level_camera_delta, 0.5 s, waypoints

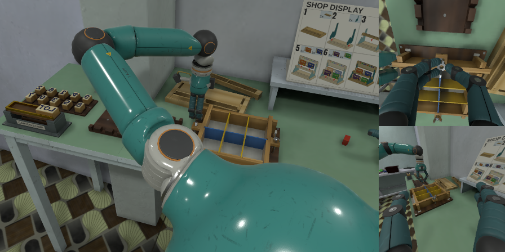R 504 443 595, -71 7 70, 70 1 72, 126, tips 0 -75 146, 12 74 147, -12 74 147. L 52 585 785, -2 100 -4, 25 4 97, 8, tips 0 15 146, 12 -10 147, -12 -11 147. Base. Camera 691, 3 63 78, 100 -5 0

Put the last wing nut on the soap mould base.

R500500500 L499508499503500499492t500494498i500505498m500505498 B500500500
